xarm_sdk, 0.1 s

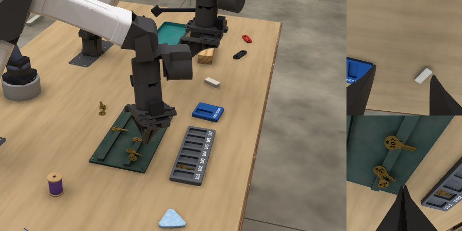R 423 -142 52, 17 -18 -97, 72 69 0, 1. L 413 190 116, 2 0 -100, -3 100 0, 75. Camera 748 -953 684, -26 80 -54, 94 33 4
right.set_servo_cartesian([422.7, -141.5, 51.5, -179.9, 14.4, 133.7])
right.set_gripper_position(17)
left.set_servo_cartesian([412.6, 189.6, 116.4, -179.9, 0.9, -178.4])
left.set_gripper_position(850)

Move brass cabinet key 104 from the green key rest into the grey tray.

right.set_servo_cartesian([422.3, -141.6, 51.5, -179.9, 14.2, 133.7])
right.set_gripper_position(187)
left.set_servo_cartesian([412.4, 189.4, 116.4, -179.9, 0.9, -178.5])
